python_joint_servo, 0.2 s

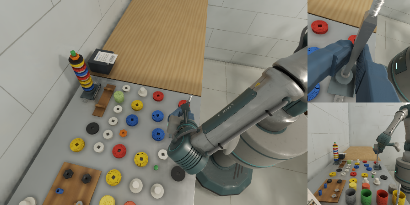R joints -54 31 103 -38 91 -33, 391 240 174, 17 -81 -57, -98 -21 1, 11. Torso joints 89. Camera 384 591 714, 21 -51 -83, -90 -44 4
arm.servo_j([-0.946, 0.533, 1.794, -0.658, 1.583, -0.576])
arm.gripper.move(0.011)
torso.move(0.089)

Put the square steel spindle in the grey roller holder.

arm.servo_j([-0.946, 0.540, 1.797, -0.659, 1.575, -0.570])
arm.gripper.move(0.000)
